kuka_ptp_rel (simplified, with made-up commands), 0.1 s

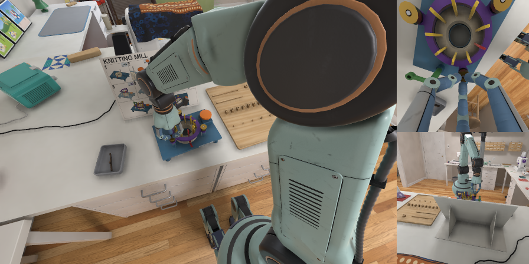R joints -26 13 106 -6 52 -150, 390 196 140, -1 0 -100, -100 1 1, 8, tips 0 -12 146, 11 6 147, -11 6 147. Torso joints 154. Camera 50 189 642, 53 -16 -83, -30 -96 0

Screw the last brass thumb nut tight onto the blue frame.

PTP_REL {A1 -0.17, A2 0.23, A3 0.44, A4 -0.66, A5 -0.85, A6 -1.66}
GRIP(8.8)
